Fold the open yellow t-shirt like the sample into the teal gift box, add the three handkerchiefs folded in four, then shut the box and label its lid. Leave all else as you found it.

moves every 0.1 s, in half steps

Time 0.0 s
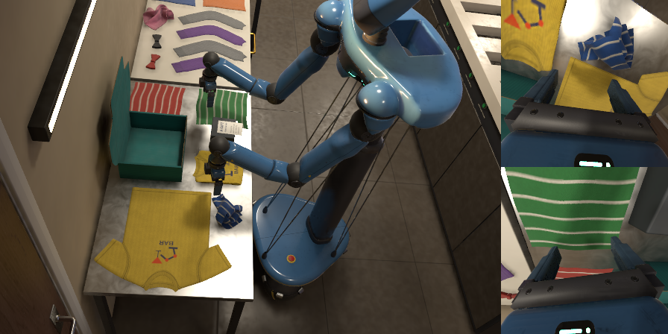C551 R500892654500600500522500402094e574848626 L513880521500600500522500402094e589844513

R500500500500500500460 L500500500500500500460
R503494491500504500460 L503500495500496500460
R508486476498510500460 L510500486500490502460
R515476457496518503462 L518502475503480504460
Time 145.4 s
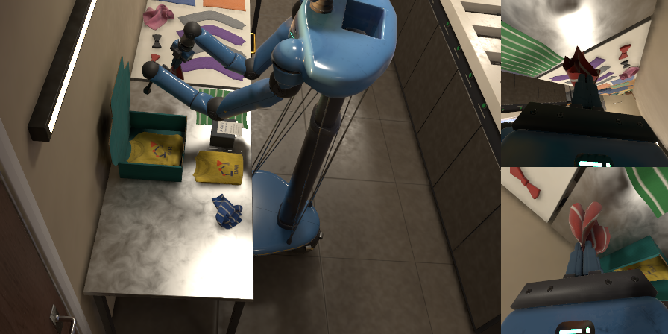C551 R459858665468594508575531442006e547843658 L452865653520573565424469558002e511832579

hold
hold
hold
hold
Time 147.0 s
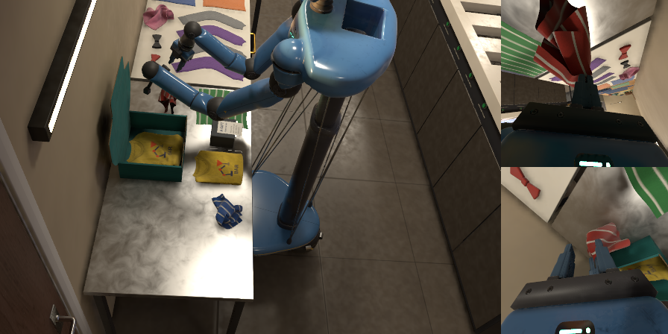C551 R459857665468594508575531442040e547843658 L452865653520573565424469558002e511832579

R500500500
hold
hold
hold
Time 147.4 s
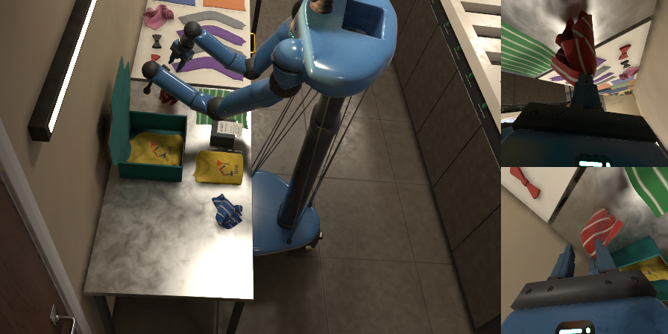C551 R459858665468594508575531442040e547843658 L452865653520573565424469558002e511832579

hold
R512498512500504502500 L501490494497500505500
R523496529501508504500 L502478486492500511500
R535494543501512506500 L503468481488500516500
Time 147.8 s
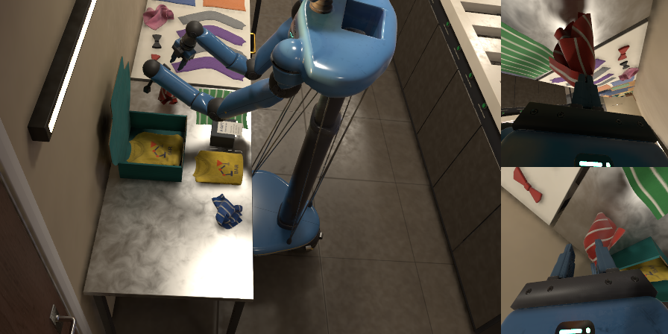C551 R461857668466594510573532440040e549845658 L452863652517576563426468559002e512833579

R545494552499514508500 L503462477485502521500
R544496550499516508500 L503462477483502523500
R539498541499516508500 L501464482483502521500
R532500523496516511500 L498468488483502521500
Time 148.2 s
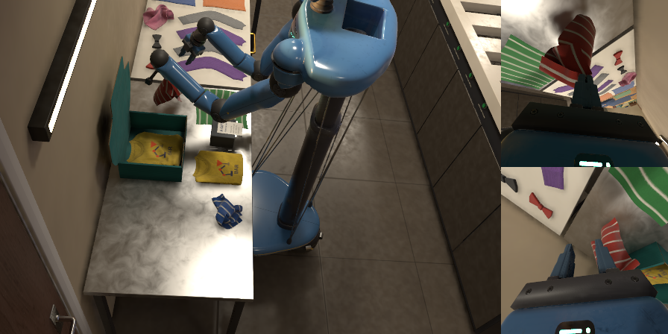C551 R471856679462592513564536432040e558848661 L452855647504584553432463563002e515834579

R528502510492516511500 L497470492483504523500
R524510500485516510500 L500472498484508525500
R522518497480514513500 L498474500484508525500
R519526495478514514500 L498476502484508525500
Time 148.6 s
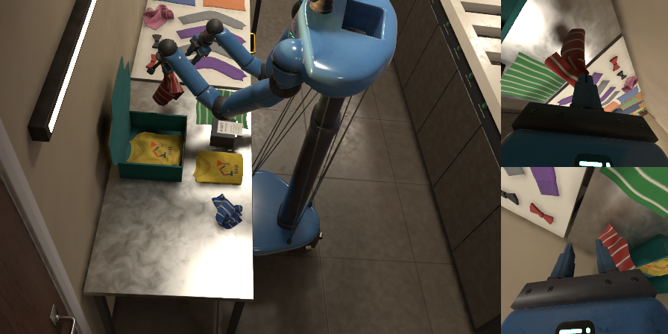C551 R476859680455589508552533421040e567851661 L452849646490590542442460571002e516834583

R517532495478514514500 L499478504483510523500
R516536496478514516500 L499480504481510523500
R513538494478514516500 L497480505482508525500
R511534494478514514500 L496482503484508525500
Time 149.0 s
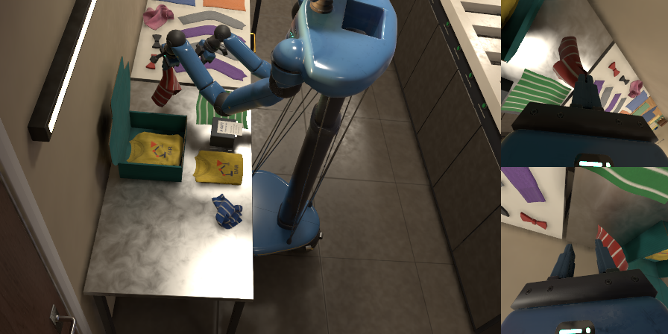C551 R479866679446584499539524411040e579854659 L451844647476592531454461580002e518833587

R511530492480514515500 L498482502483510523500
R509526491484514515500 L501484504481512519500
R508524489488514514500 L501484504478514518500
R507522483488514516500 L501486504478516516500
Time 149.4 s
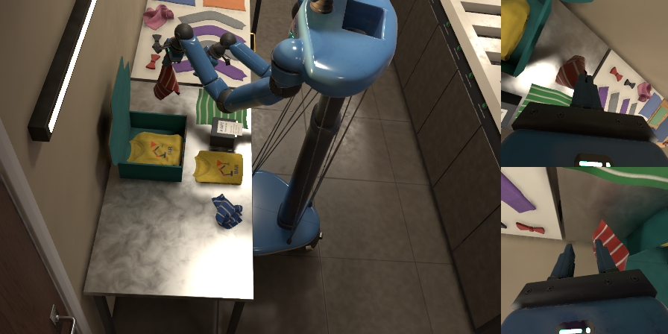C551 R481873677437577495527516405040e590855656 L451841648464591520468468589002e520832591

R506522477488514516500 L501486504480516515500
R506520473490514516500 L500486502478516518500
R505520467490514516500 L500486502478516518500
R504520463490514514500 L501486504478516516500
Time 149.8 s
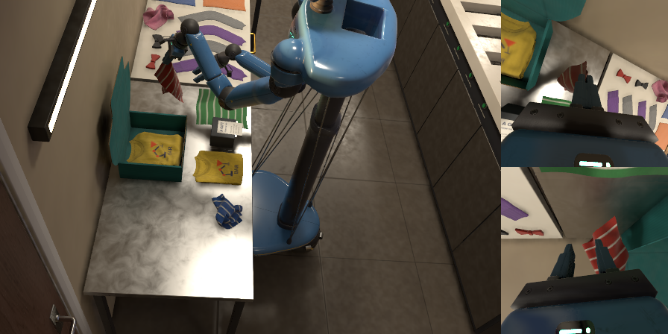C551 R483877671427569496515510402040e601854653 L451838649455589511483480596002e522832595

R502520461490514514500 L501488506478514516500
R502518459490514516500 L501490504478514516500
R501516457490514516500 L501492504480516515500
R500512464492510511500 L501494504484512513500
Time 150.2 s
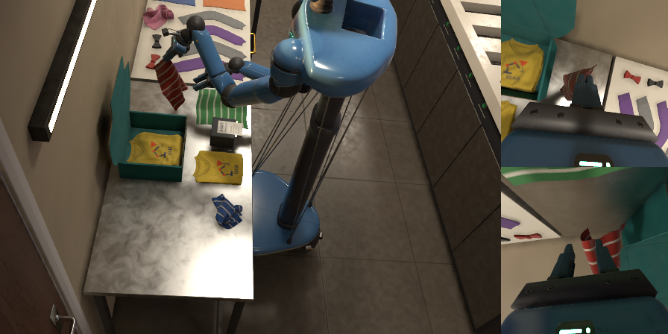C551 R483882662420560500503504400040e609853654 L451836650446584502496495600002e525831598

R500508472493508509500 L501494504487508510500
R501504484
hold
L500500500500502500500
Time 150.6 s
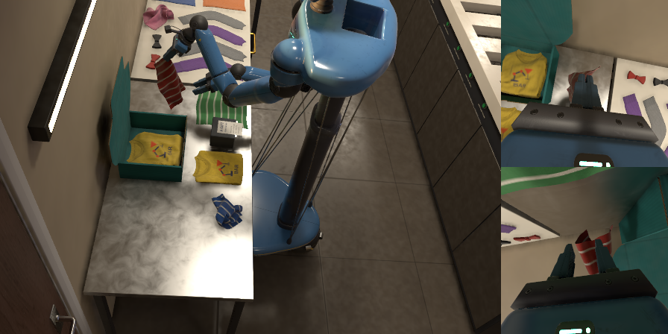C551 R483883658418557501499501400040e611852655 L451835650442582500499500600002e526831599

hold
hold
hold
hold
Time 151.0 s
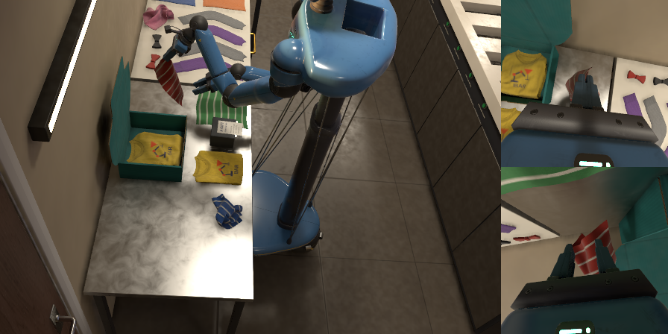C551 R483883658418557501499501400040e611852655 L451835650442582500500500600002e526832598

hold
hold
hold
hold
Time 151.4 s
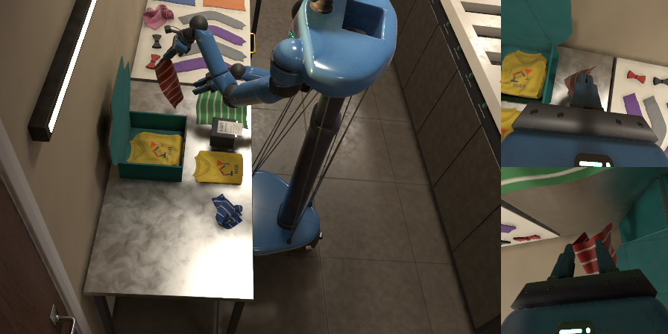C551 R483883658418557501499501400040e611852655 L451835650442582500500500600002e526832598

hold
hold
hold
hold
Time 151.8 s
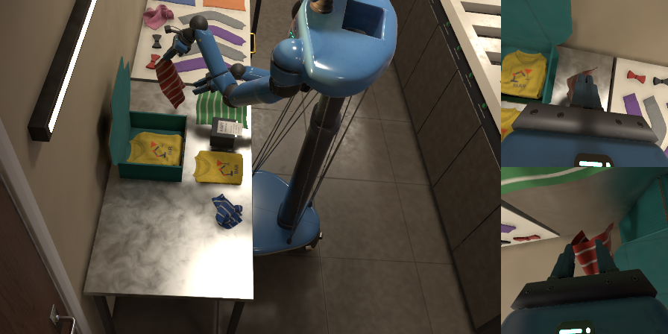C551 R483883658418557501499501400040e611852655 L451835650442582500500500600002e526832598

hold
hold
hold
hold
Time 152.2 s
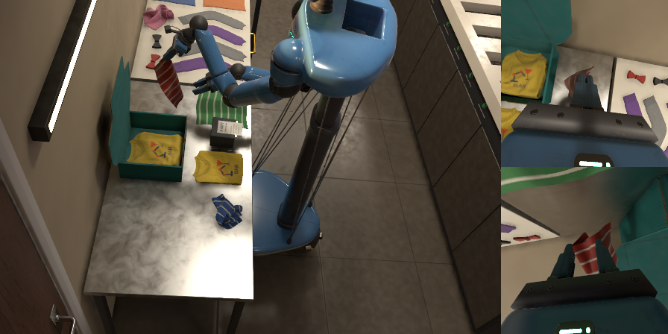C551 R483883658418557501499501400040e611852655 L451835650442582500500500600002e526832598

hold
hold
hold
hold
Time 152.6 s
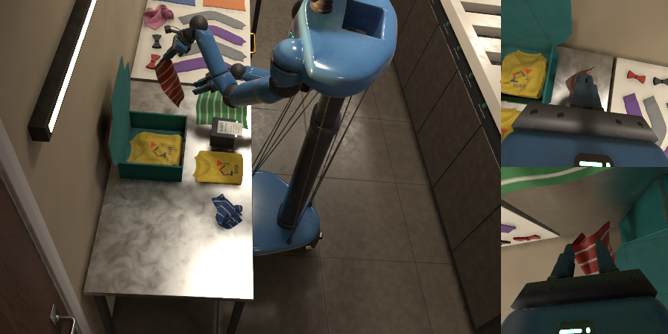C551 R483883658418557501499501400040e611852655 L451835650442582500500500600002e526832598

hold
hold
hold
hold
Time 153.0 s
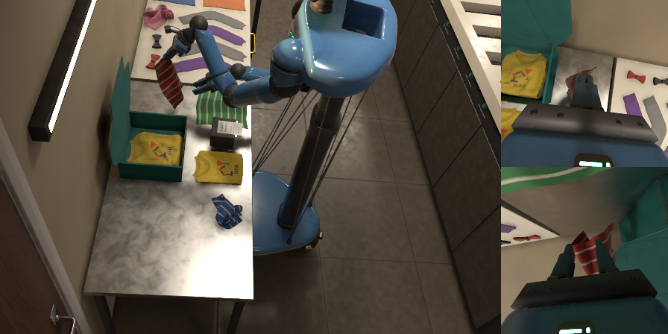C551 R483883658418557501499501400040e611852655 L451835650442582500500500600002e526832598

hold
hold
hold
hold
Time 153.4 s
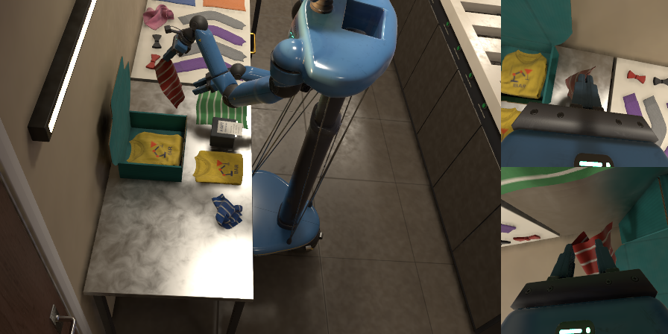C551 R483883658418557501499501400040e611852655 L451835650442582500500500600002e526832598

hold
hold
hold
hold
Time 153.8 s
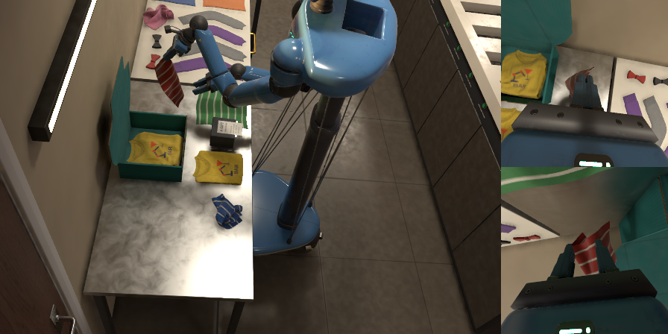C551 R483883658418557501499501400040e611852655 L451835650442582500500500600002e526832598

hold
hold
hold
hold
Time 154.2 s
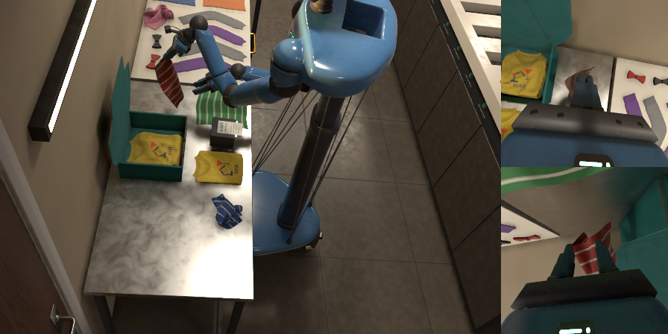C551 R483883658418557501499501400040e611852655 L451835650442582500500500600002e526832598

hold
hold
hold
hold
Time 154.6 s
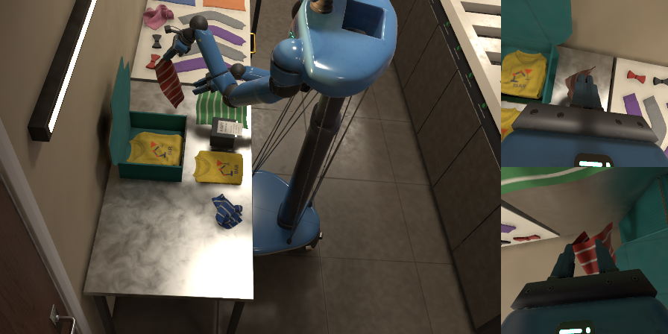C551 R483883658418557501499501400040e611852655 L451835650442582500500500600002e526832598

hold
hold
hold
hold
